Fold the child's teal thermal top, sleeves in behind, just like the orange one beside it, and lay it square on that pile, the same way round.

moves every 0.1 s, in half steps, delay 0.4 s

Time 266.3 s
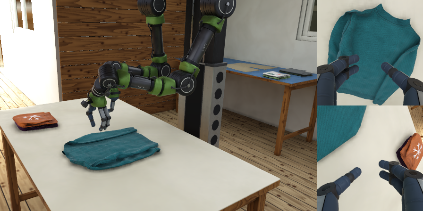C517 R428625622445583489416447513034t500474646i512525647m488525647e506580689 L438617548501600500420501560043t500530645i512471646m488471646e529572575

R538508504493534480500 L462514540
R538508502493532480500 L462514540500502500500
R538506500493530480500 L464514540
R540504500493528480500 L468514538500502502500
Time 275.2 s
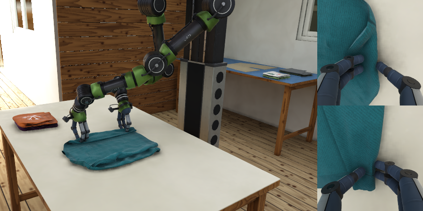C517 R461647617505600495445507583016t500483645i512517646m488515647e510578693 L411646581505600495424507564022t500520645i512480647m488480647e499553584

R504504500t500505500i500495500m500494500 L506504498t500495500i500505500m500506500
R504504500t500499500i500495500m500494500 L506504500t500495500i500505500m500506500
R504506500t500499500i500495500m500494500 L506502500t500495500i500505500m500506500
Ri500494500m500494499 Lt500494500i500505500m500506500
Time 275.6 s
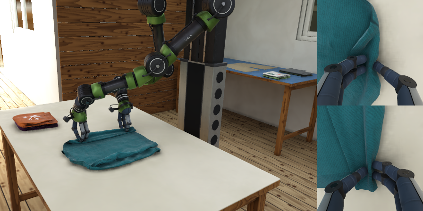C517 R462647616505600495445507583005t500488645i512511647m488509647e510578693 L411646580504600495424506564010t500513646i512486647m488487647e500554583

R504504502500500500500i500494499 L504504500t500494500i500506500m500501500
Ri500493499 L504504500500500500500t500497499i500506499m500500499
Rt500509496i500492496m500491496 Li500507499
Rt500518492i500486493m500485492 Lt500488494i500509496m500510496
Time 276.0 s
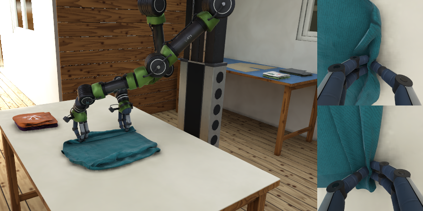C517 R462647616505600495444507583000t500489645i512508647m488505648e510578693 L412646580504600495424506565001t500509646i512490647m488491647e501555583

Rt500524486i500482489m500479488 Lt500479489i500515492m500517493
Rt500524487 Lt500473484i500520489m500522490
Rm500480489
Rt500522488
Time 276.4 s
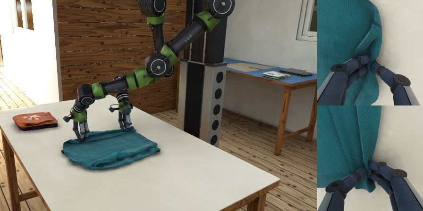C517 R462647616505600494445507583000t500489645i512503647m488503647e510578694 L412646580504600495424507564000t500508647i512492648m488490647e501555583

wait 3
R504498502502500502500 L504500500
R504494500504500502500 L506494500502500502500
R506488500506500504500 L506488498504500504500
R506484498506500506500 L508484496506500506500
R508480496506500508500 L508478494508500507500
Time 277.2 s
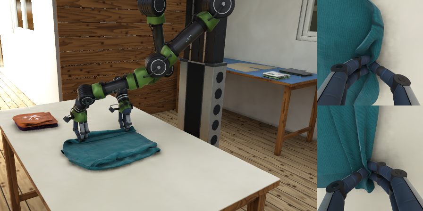C517 R462647616504600495445507583000t500490644i512502646m488502647e510578694 L412646580504600495424507564000t500507646i512493647m488492646e501556583

R510478493508500507500 L510478493508500507500
R511478491508500507500 L511476491509500509500
R511478489511500509500 L511478489509500509500
R513482489511498509500 L513480487511500509500
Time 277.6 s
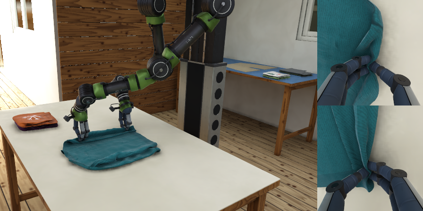C517 R462645616502600498445503583000t500490644i512502646m488502647e510578694 L412645579502600498424503565000t500507646i512493647m488492646e504558583

R513484489513498511500 L515482485513500511500
R515488487513498511500 L517484485513502511500
R517490485515498511500 L517486483513502513500
R519490483513496511500 L517488483513504513500
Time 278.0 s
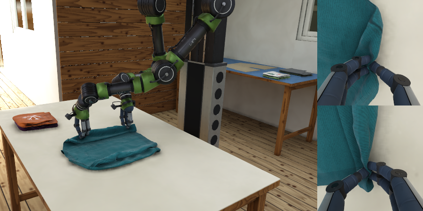C517 R464641614497600503445496583000t500490644i512502646m488502647e508578696 L414641578497600503424496565000t500507646i512493647m488492646e510562582

R519492483513496511500 L519490483513504513500
R519494485511496511500 L519492483511504511500
R517496487511498509500 L517494485509502509500
R515496487508498507500 L513496485508502507500
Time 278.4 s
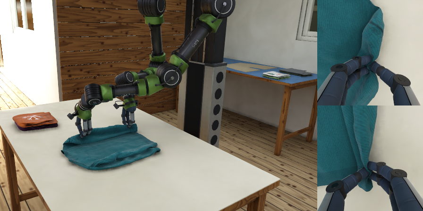C517 R466639612490599512444485581000t500490644i512502646m488502647e503579696 L416638575490599511425485565000t500507646i512493647m488493646e516567580

R513498489506498506500 L513498489506502506500
hold
R506500498502500502500 L506498498502500502500
L502498500
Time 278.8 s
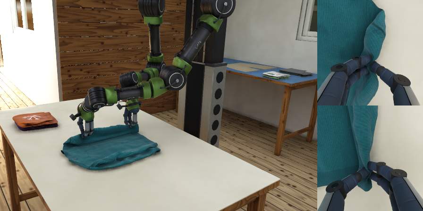C517 R468638609484597518444476579000t500490644i512502646m488502647e499580694 L419637572484597517428477565000t500507646i512493647m488493646e520569578

hold
hold
hold
R504498498502500502500 L502498498502500502500
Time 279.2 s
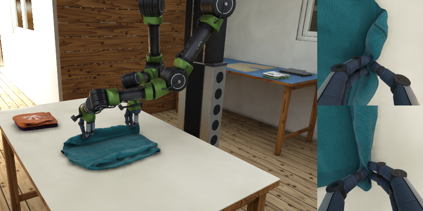C517 R469638609483597520444474578000t500490644i512502646m488502647e498580693 L420637571483597519428474565000t500507646i512493647m488493646e521569578

R506498496 L506500496502500504500
R509500491504498504500 L507500492504500506500
R511500489506498506500 L509500489506500508500
R513500487508498507500 L509500487508502507500
R515502487511498509500 L511502485509502509500
R515504487511498509500 L511504485509502509500
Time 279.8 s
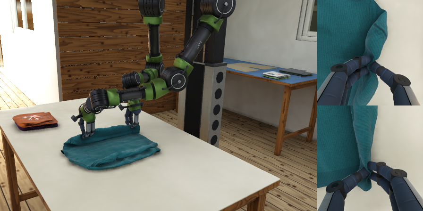C517 R470638608482596520444473578000t500490644i512502646m488502647e497580692 L420637571482596520428473565000t500507646i512493647m488493646e522569577

R515504485511498509500 L513506485511502511500
R515504485511500509500 L513506485511502511500
R515504485511500509500 L513506485511500511500
R515506487508500507500 L513506485509500509500
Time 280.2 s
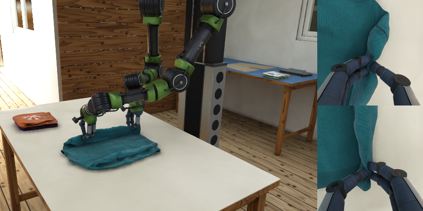C517 R471639606478595524444468576000t500490644i512502646m488502647e495581690 L421638569478595524430468564000t500507646i512493647m488493646e523570576

R515508487508500507500 L511508487508500507500
R513508487506500508500 L511508489508500507500
R511510489506500506500 L509510489506500506500
R509510489506500506500 L509512491506500506500
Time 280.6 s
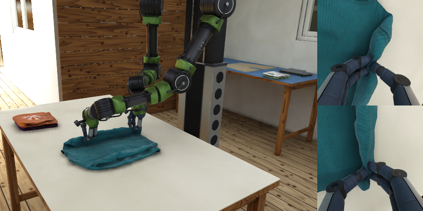C517 R473640604472591531446459573000t500490644i512502646m488502647e493582684 L423639566472591531433459562000t500507646i512493647m488493646e525570574

R509510491 L507510492504500506500
R508508494504500504500 L508508494504500504500
R508506496 L506506498504500504500
R506504498502500502500 L504504500
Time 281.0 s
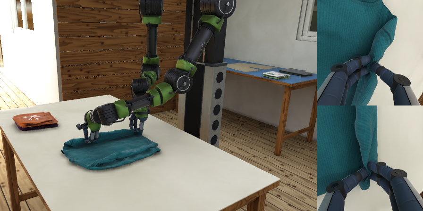C517 R475641601469588535448454571000t500490644i512502646m488502647e492582680 L424641564469588535435453560000t500507646i512493647m488493646e525570572

hold
hold
hold
hold
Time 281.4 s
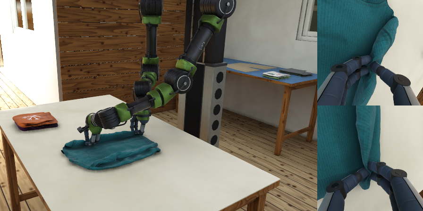C517 R476642600467587537449451570000t500490644i512502646m488502647e492582678 L425642563467587537436451559000t500507646i512493647m488493646e525570571

hold
hold
L500498502
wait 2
Rt500519490i500487493m500483491 L500498500t500478487i500516492m500517492
Rt500507496i500499497m500497496 Lt500492494i500504496m500505496
Rt500493500i500513500m500513499 L502498500t500509499i500491500m500491500
Rt500487502i500518501m500517500 L502498500t500515500i500486500m500486500
Rt500485502i500518501m500519500 Lt500517501i500485501m500485501
Rt500491501i500511501m500511500 Lt500511501i500491501m500491501
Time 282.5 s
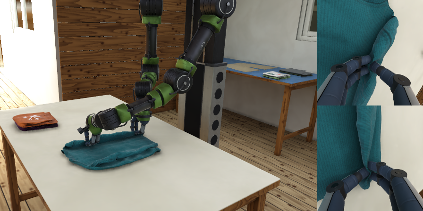C517 R476643600467587537449450570000t500490644i512503646m488502647e492582678 L425642563466586537436450558000t500507646i512493646m488493646e525569571

Rt500497500i500504500m500505500 Lt500504500m500497500
hold
Rt500501500i500499500 Lt500499500i500501500m500501500
R502498500m500499500 L504498500i500501500
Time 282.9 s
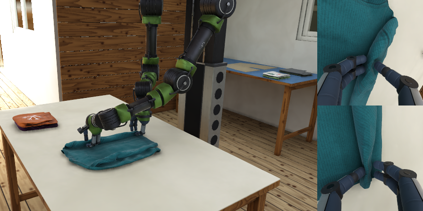C517 R476643600467587537449450570020t500480645i512518646m488517646e492582678 L425642563466586537436450558020t500519645i512482646m488481646e525569571

L506498498
R504498498
L506498496
R506498498 L506498496
R506498498 L508498496
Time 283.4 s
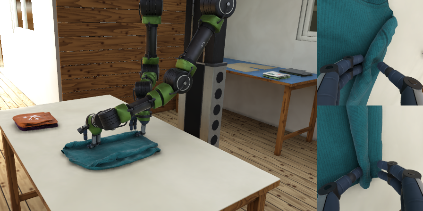C517 R476643600467587537449450570027t500478645i512522646m488522646e492582678 L425642563466586537436450558027t500523646i512479647m488479646e525569571

R506498498 L508498496
R506498496498500500500 L508496496498500498500
R506496496496500498500 L508494496
R508492494494500496500 L508492494496500496500
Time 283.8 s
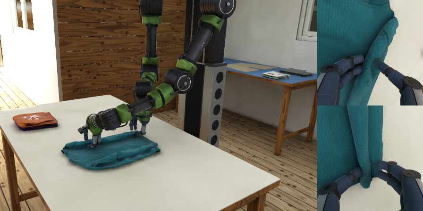C517 R477643599467587537449450570026t500478645i512521646m488521646e492582677 L426642562466586537436450558027t500523646i512479647m488479647e526570571

R509488491494500494500 L510488493496500496500
R511484491494500494500 L509486491496500494500
R511482491494500494500 L509482491496500496500
R510480493494500494500 L511480489496500496500
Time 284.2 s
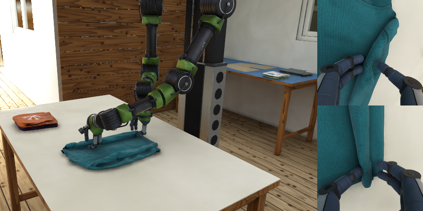C517 R478642599467587537449451571026t500478645i512521646m488521646e492582677 L427642561467587537436451559027t500523646i512479647m488479647e526570571

R508478496494500494500 L513480489496500496500
R504476498494500492500 L515478487494498494500
R500474502489500491500 L517474485491496491500
R494470504487500489500 L521468483489496489500
